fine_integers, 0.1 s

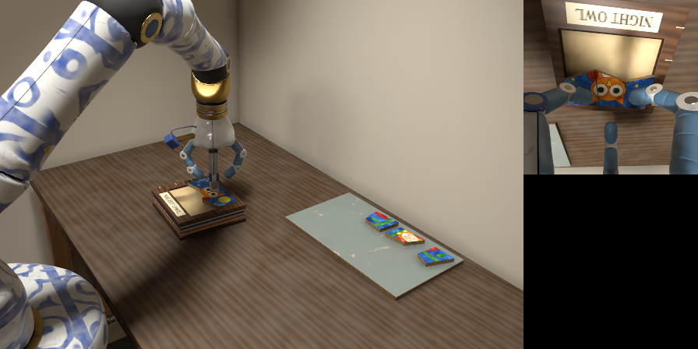R 543 229 65, 1 2 -100, 49 87 3, 50, tips 0 -33 133, 28 17 134, -29 17 134. Base. Camera 67 -632 596, 50 73 -46, 83 -56 1
54305,22863,6495,7902,30333,416,4985,0,-3266,13335,2849,1666,13350,-2864,1663,13372,0,0,0

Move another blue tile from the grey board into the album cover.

55478,20952,7457,9764,29423,507,5277,0,-3390,13482,3018,1721,13508,-2956,1702,13529,-1,0,0
